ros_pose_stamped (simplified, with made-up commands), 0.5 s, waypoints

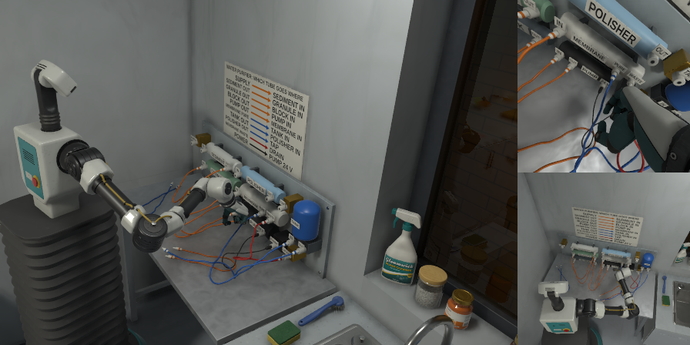R 442 -456 984, -9 14 -99, 97 -22 -12, 6, tips 18 32 107, 18 62 108, 6 43 74, -10 40 66, -21 39 59. Base. Camera -665 -1534 1970, 68 59 -44, 67 -74 5
pose: {position: {x: 0.4423, y: -0.4561, z: 0.9835}, orientation: {x: -0.782, y: -0.617, z: -0.007, w: 0.084}}
gripper: {position: 0.0061}
thumb: {thumb_x: 0.0177, thumb_y: 0.0317, thumb_z: 0.1069}
index: {index_x: 0.0179, index_y: 0.0621, index_z: 0.1079}
middle: {middle_x: 0.0065, middle_y: 0.0435, middle_z: 0.0740}
ring: {ring_x: -0.0099, ring_y: 0.0401, ring_z: 0.0657}
little: {little_x: -0.0213, little_y: 0.0389, little_z: 0.0593}
base: {forward: 0.0000, left: 0.0000, turn_left: 0.000}

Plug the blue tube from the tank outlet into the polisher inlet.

pose: {position: {x: 0.4340, y: -0.3322, z: 0.9829}, orientation: {x: -0.568, y: -0.797, z: -0.109, w: 0.173}}
gripper: {position: 0.0064}
thumb: {thumb_x: 0.0176, thumb_y: 0.0318, thumb_z: 0.1062}
index: {index_x: 0.0181, index_y: 0.0620, index_z: 0.1079}
middle: {middle_x: 0.0057, middle_y: 0.0433, middle_z: 0.0748}
little: {little_x: -0.0206, little_y: 0.0389, little_z: 0.0585}
base: {forward: 0.0000, left: -0.0001, turn_left: 0.000}
